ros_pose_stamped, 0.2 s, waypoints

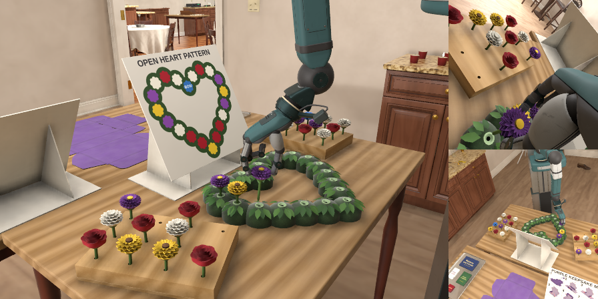R 487 84 135, 1 0 -100, 99 16 1, 27, tips 15 17 125, 15 74 125, 6 44 66. Camera 491 875 506, 9 -92 -38, -100 -9 -1
pose: {position: {x: 0.4867, y: 0.0837, z: 0.1352}, orientation: {x: 0.648, y: 0.762, z: 0.002, w: 0.002}}
gripper: {position: 0.0267}
thumb: {thumb_x: 0.0152, thumb_y: 0.0168, thumb_z: 0.1246}
index: {index_x: 0.0155, index_y: 0.0735, index_z: 0.1250}
middle: {middle_x: 0.0064, middle_y: 0.0436, middle_z: 0.0656}

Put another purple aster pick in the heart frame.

pose: {position: {x: 0.4864, y: 0.0825, z: 0.1345}, orientation: {x: 0.648, y: 0.762, z: 0.000, w: 0.003}}
gripper: {position: 0.0116}
thumb: {thumb_x: 0.0155, thumb_y: 0.0233, thumb_z: 0.1234}
index: {index_x: 0.0160, index_y: 0.0677, index_z: 0.1241}
middle: {middle_x: 0.0064, middle_y: 0.0436, middle_z: 0.0655}
